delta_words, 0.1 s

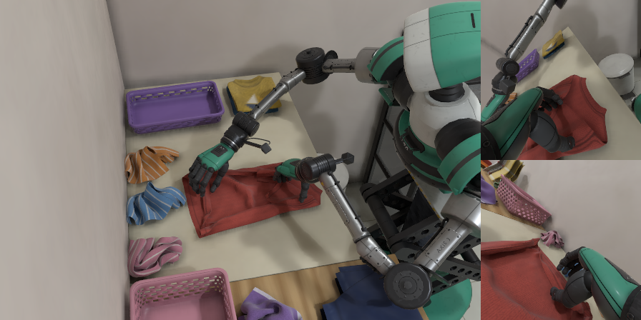R -95 984 895, -31 89 -35, -59 -46 -66, 35, tips 15 22 124, 21 72 125, 4 72 125, -13 72 122, -28 75 109. L 156 977 898, -4 100 3, 40 4 -92, 69, tips 15 -5 124, 22 -89 125, 3 -89 125, -13 -89 122, -27 -90 109. Base. Camera 1772, 0 69 72, 100 0 0

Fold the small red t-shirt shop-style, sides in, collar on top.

R right 0 open 1t500499500i500500500m500501500r500500500l500500500 L right 1 down 1 tipaway 0 open 1t500500500i500500500m500500500r500500500l500499500 B500500500
